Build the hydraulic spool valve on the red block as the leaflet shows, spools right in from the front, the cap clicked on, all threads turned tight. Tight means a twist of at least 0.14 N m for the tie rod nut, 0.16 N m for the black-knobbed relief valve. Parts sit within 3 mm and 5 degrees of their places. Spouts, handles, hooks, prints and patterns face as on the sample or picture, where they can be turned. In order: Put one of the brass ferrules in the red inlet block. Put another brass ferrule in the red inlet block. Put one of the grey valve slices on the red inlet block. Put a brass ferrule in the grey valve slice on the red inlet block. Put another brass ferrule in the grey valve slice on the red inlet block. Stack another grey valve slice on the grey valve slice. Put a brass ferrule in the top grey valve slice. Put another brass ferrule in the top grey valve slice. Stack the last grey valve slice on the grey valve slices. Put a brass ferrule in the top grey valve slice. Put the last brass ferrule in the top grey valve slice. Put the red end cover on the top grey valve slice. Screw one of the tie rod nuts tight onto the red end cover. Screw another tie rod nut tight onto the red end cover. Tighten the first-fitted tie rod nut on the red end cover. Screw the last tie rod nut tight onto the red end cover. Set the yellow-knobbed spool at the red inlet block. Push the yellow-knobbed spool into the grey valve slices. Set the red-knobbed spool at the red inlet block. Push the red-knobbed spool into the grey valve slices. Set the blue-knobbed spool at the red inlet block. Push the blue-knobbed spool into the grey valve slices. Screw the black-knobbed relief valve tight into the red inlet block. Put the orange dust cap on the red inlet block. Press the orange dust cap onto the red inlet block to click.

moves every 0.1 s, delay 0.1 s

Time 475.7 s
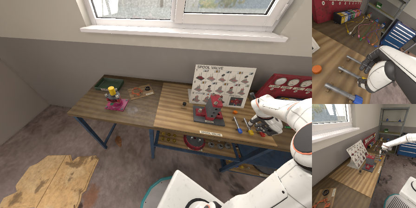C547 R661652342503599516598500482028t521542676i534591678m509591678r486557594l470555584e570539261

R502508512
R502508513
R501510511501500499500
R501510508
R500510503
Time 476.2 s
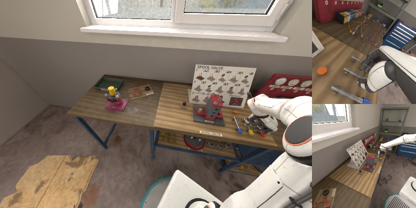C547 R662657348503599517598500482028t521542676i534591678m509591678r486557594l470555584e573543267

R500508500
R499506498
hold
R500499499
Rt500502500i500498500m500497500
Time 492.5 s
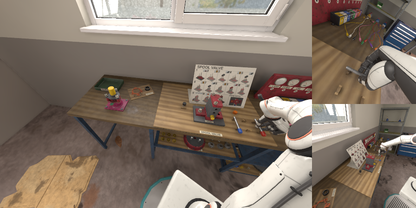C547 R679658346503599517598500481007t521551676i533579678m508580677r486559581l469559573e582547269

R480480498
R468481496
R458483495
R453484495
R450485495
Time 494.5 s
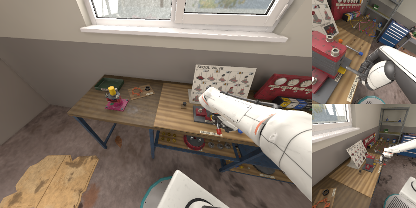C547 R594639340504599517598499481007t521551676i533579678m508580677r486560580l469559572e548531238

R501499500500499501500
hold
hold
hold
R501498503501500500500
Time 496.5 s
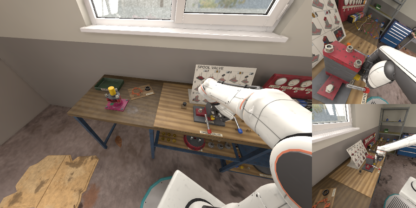C547 R597639356503599517598500481000t518564672i532571675m508575676r486561579l469559572e550534252

Rt503494505i501503503m501498502
Rt503497503i501501502m501498501
Rt502508498i499496499m500495498r500500502l500500501
Rt503525490i497488495m499488493r500500496l501501497
Rt504533485i496484493m498484491l501501496
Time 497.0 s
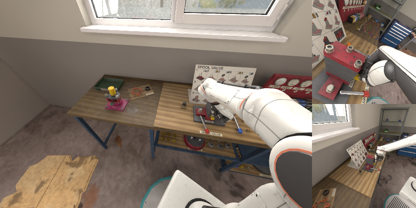C547 R597639356503598517598500481000t521560676i533573678m509574678r486557593l470555584e550534253

Rt503524490i497488495m499488494r500500496l502501496
Rt502515494i498493497m500493496r500500496l501501496
R500499497t501507497i499497499m500497498r500501496
R499499491t500499499i500501500m499500500r500501496l500500497
R496499486501499500500t500498500i500502501m500501501l500500498
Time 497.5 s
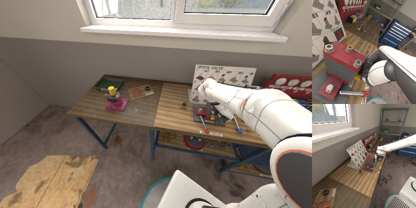C547 R596639355503598517598500481000t521561675i534573678m508573677r486558586l470557578e550534252

R492500484502496499500t500492501i501507501m500507501r500499502l501500501
R488501484503494497500t500485501i503514501m500515501r500497505l501498504
R484504485504490496500t500483501i500518501m500517500r499499509l501497505
R484509487506488495500i499512500r499501506
R486516489507487495500r500501504l500500503
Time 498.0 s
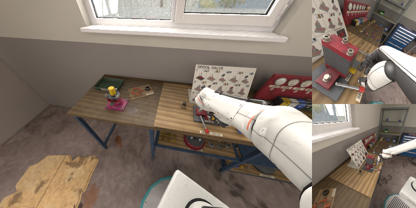C547 R591640348506597524600496493024t521544676i535589679m508589678r486556591l471554581e548532241

R489521491507487496500
R493522494506489498500i499500499m501500500r500500501
R496520495505492499500l500501502
R498516497503496499500t500501500
R500512498501499500500
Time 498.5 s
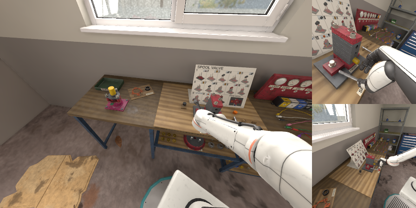C547 R586651345506593535599490511029t521541676i533591678m509592678r486557594l470555584e548531234

hold
hold
hold
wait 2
R501500500
hold
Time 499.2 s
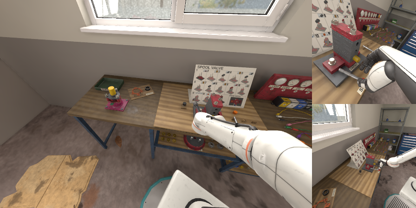C547 R586653345505593536599490512028t521542676i533591678m509592678r486557594l470556585e548531235

hold
hold
R500505502
R499512505
R499515507
R499514506
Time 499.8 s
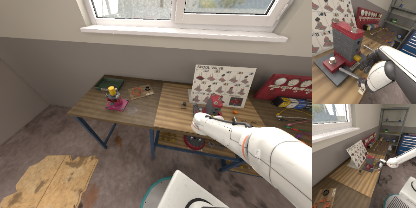C547 R586656347505593535599490512028t521542676i533591678m509592678r486557594l470556585e548531239

R500512504
R500510503
R501506501
hold
R500499499
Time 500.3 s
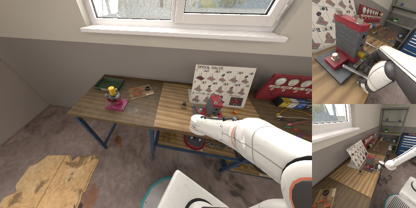C547 R586662349505593535599490512028t521542676i533591678m509592678r486557594l470556585e548532246

Rt500502500i500499500m500497500
Rt500504500i500497500m500495500
Rt500504500m500495500
Rt500504500i500496500m500495500
Rt500504500i500496500m500495500
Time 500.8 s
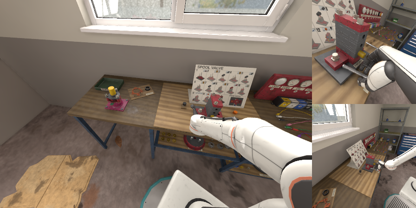C547 R586662349506593536599490512021t521545676i533589678m509587678r486557594l470556585e548532246

Rt500504500m500495500
Rt500504500i500496500m500495500
Rt500504500i500496500m500498500
Rt500499500m500500499
Ri500496500
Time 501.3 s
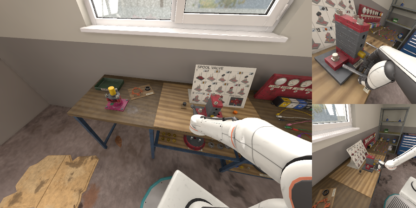C547 R586662349506593536599490512011t522550677i533583678m509582679r486557594l470556585e548532246

Rt500506498i500499499m500495498r500500499l500500499
Rt501518495i499495498m499491497r500500496l500500497
Rt502528491i498491496m499487495l501500496
Rt503528490i498489496m499486494r500500496l501501496
Rt502526490r500500496l501501496
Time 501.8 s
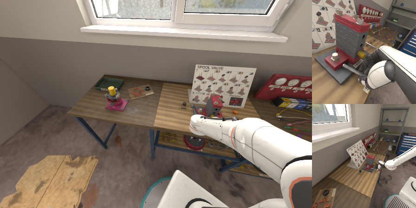C547 R586662349506593536599490512008t522552676i533582677m509581678r486557591l470556582e548532246

Ri498488496r500500496
Rr500501496l501501497
Rr500501496l500501497
hold
R501499498r499501496l500501497
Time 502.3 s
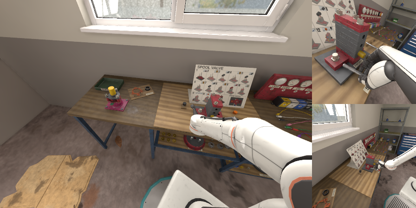C547 R586662349506593536599490512007t522553676i533582678m510581678r486558585l470558577e548532246

R501494495
R501487491m498485493r500501497l500501497
R500482487500501500500r500502498l500501498
R499480483499503501500
R494477478497506502500
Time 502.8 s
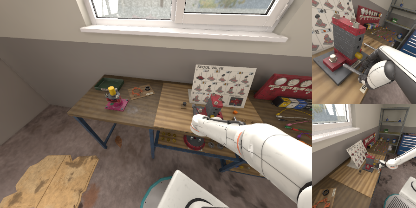C547 R586657346506593535599490511007t522552676i533582678m509581678r486559580l469559573e548532240

R491474474495510503500r499502499
R496470474494512504500
R506468480493513505500
R519474494493513505500
R527485508494511505500
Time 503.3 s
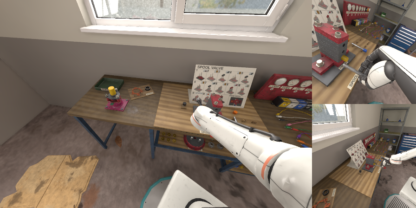C546 R585643333506596527600495493007t522552676i533582678m508580678r485561579l469560572e548532225

R523493514496508503500
R513496512498504501500
R505498506500501500500
hold
hold
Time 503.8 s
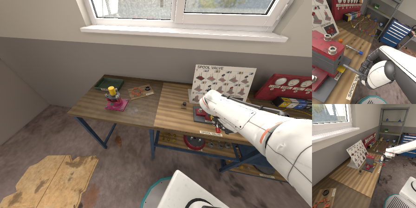C547 R593639337504598520598500482007t522552676i533582678m508580678r485561579l469560572e548531234

hold
Rt501525491
hold
R501499501500499500500
R502499505500497500500
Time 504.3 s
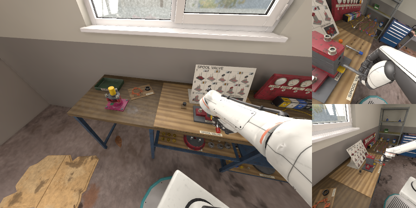C547 R593639337504598521598500481007t522552676i533582678m508580678r485561579l469560572e548531234

R502500507500496500500
R502500507500497500500
R502499506501498500500
R501499505
R501499504
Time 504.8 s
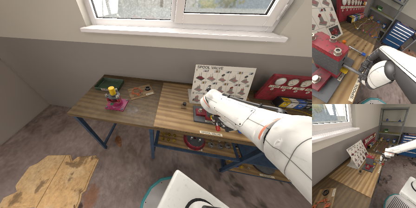C547 R594639341503598521599500487007t522552676i533582678m508580678r485561579l469560572e548531235

R501499503
R501499502
hold
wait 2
R500498501
R500498502
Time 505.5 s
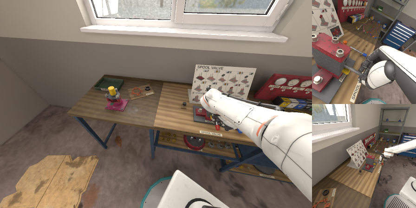C547 R594639343503598521599500487007t521552676i533581678m508580678r485561579l469560572e548531237

R501498503
R501499504
R501499504
hold
Rt501525491i498489496m500485492
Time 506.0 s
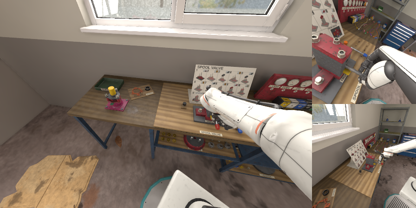C547 R595639344503598521599500487007t521552676i533581678m508580678r485561579l469560572e548531238

hold
R500499501
R501499505
R502499510
R502499513
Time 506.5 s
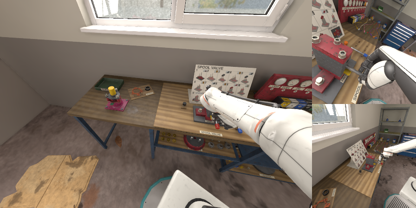C546 R595639345503598521599500486007t521552676i533581678m510580678r485561579l469560572e548531239

R503499513
R503499513
R503499514
R502499513
R502499511
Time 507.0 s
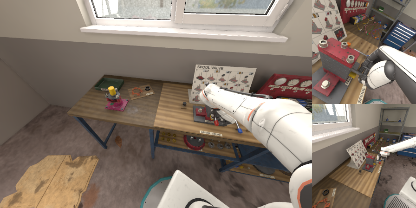C547 R596639351503598521599500486007t521552676i533581677m510580678r485561579l469560572e549532245

R501499507
hold
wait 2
Rt501513496i499495498m499492496
Rt499500500i500499500m500499500
Rt500499500i500501500m500501500
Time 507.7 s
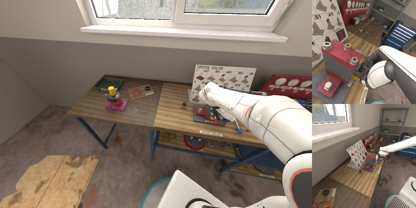C547 R596639354503598521599500486008t521552677i533581678m510580678r485561579l469560572e549533247

Rt500499500i500502500m500502500
Rt501499500i500502500
Rt501498500i500503500m500502500
Rt500493499i500507500m500509499r500498505l501498504
Rt500494500m499508500l500498504
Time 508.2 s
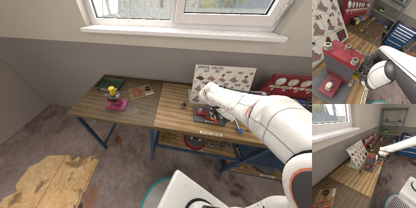C547 R596639354503598521599500487015t521548677i533585678m510584678r485561579l469559572e549533247

Ri501503500m499505500r500497510l501497508
Rr500499506l500499505
R501495498t500499500i501501500m500501500r500500505l501500504
R501487498r500500503l501500502
R498482493r500500503l501500502
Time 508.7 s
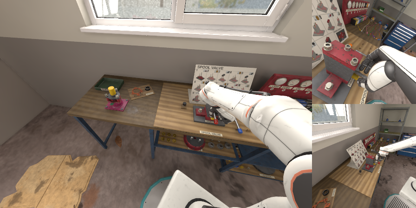C547 R596638354503598521599500487027t521543677i534590678m509591678r486558590l469557581e549532247

R493483484r500500503l500500502
R488489473r500499502l500500502
R484497464r500499502
R483503462l501499501
R485506467l501499501
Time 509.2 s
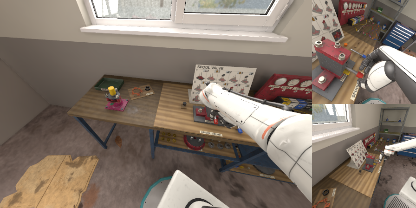C547 R591632341503598522599500487028t521542677i534591678m509591678r486557594l469556584e548531234

R489511477
R495517490
R499517500
R502510506
R503504509
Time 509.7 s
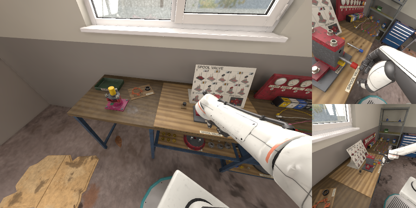C547 R587639334503598521599500487028t521542677i534591678m509591678r486557594l470555585e547531227

R503501512
R503500515
R504498520500499500500
R504499523
R504499523i501502501
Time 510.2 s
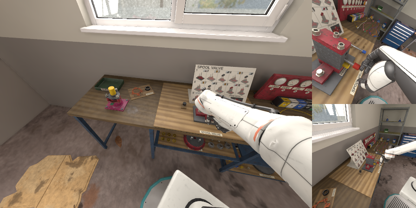C546 R589640342503598520599500486027t521542677i533590677m509591678r486557594l470555585e548531235

R504499521
R503500518
R503500514
R503500512
R502500509
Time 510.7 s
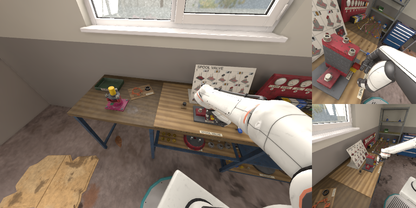C546 R590640350503598520599500486028t521542677i533591678m509591678r486557594l470555585e548532244

Ri502502501
hold
hold
R499500497
R499500490i502503501
R505501487
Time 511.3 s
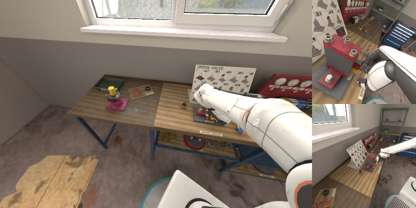C547 R590640351503598521599500486028t521542677i534591678m509591678r486557594l470555585e548532245

R515502487500500500500i499500500
R529503492499501500500i499498499
R541505496
R548507499499501500500
R550507498499502500500
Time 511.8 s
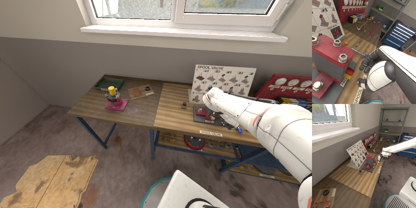C547 R601642346503598520599500486028t521542677i534591678m509591678r486557594l470555585e550532243

R551507498
R550507498500502499500
R550507499499502499500
R549506499499502499500
R544507498
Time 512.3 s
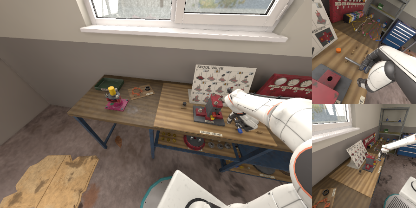C547 R628646346502598518599501484028t521542677i534591678m509591678r486557594l470555585e556534252

R536508498
R521510499500501498500
R508511499
R501507499
hold
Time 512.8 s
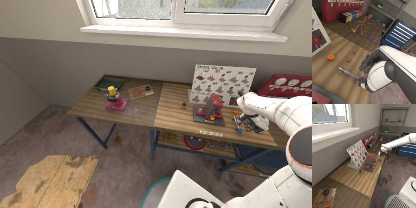C547 R644651345502599517598501483028t521542677i534591678m509592678r486557594l470555585e563537258

hold
R499499499
hold
hold
hold
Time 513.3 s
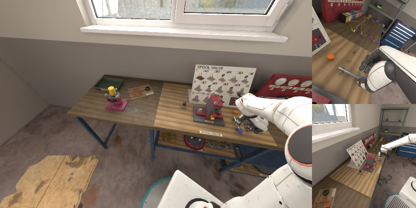C547 R644652345503598517598500482028t521542677i534591678m509592678r486557594l470555585e563537259

hold
hold
R499499499
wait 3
R501502504
R502505508
R503508511500501501500
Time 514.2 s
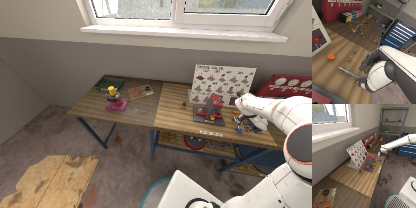C547 R644653347503598517598500482028t521542677i534591678m509592678r486557594l470555585e564537259

R503509512
R502510511
R501511507
R500511503
R500509500
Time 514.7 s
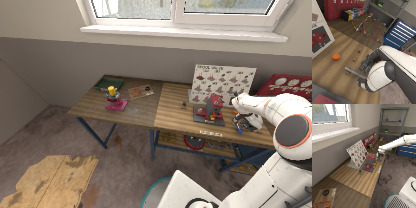C547 R645659352502599517598501481028t521542677i534591678m509592678r486557594l470555585e567540266

R500505499
hold
hold
Rt500503500i500497500m500497500
Rt500505500i500495500m500495500
Rt500505500i500495500m500495500
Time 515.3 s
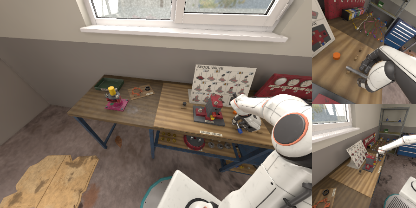C547 R645661352503598517598501481025t521544677i534589678m509590678r486557594l470555585e568541267

Rt500505500i500495500m500495500
Rt500504500i500495500m500495500
Rt500504500i500495500m500495500
Rt500505500i500494500m500495500
Rt500501500i499499500m500499500
